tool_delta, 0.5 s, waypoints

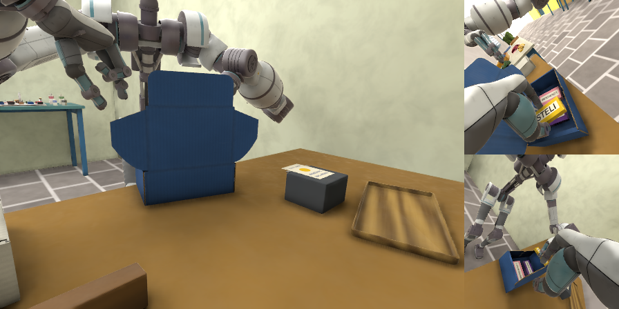R -243 19 541, 28 94 19, 33 -28 90, 23, tips 21 28 153, 22 88 155, 9 55 93. L -62 142 745, 10 99 -13, 79 0 61, 21, tips 21 -30 153, 23 -85 154, 9 -56 79. Base. Camera 276, 1 24 97, 100 -4 0

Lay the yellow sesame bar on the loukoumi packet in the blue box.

R500500500500500500499t500500500i500499500m500500500 L513397518504501521484t502491499i501508498m500500500 B500500500
